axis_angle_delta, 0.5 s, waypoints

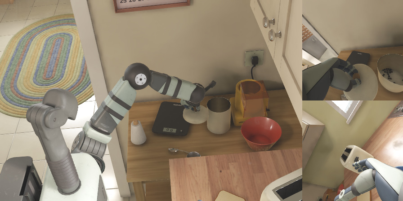R 467 -90 358, 36 93 12, 86 -28 -42, 81, tips 13 -10 103, 18 89 104, 3 90 105, -11 90 102. L 463 530 182, 35 15 -93, 68 -72 15, 12, tips 12 -28 104, 20 -53 105, 5 -52 105, -8 -36 47. Camera 381 -739 1337, -6 76 -65, 99 -1 -10

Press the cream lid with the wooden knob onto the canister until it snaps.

right position: 0.0 0.0 0.0; rotation: 0.09 -0.98 0.15 0.1
left position: 9.2 5.8 1.6; rotation: 0.02 -0.01 -1.00 11.6; gripper: 0.0; thumb: 0.1 -1.3 -0.4; index: -0.1 0.6 -0.2; middle: 0.0 0.7 -0.3; ring: 0.0 0.0 0.0
